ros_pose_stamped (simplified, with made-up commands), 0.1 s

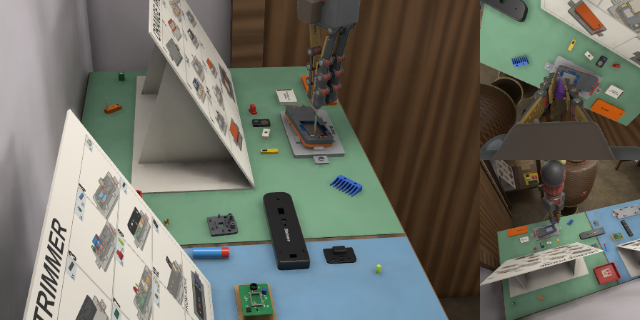R 372 -340 916, 0 0 -100, 28 -96 0, 14. Base. Camera 839 571 1418, -29 -80 -53, -94 33 2
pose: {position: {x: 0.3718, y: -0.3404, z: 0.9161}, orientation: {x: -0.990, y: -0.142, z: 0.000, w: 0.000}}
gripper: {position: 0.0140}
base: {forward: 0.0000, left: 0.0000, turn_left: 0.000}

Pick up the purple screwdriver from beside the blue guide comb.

pose: {position: {x: 0.3732, y: -0.3400, z: 0.9144}, orientation: {x: -0.989, y: -0.145, z: 0.001, w: 0.003}}
gripper: {position: 0.0049}
base: {forward: 0.0000, left: 0.0001, turn_left: 0.000}
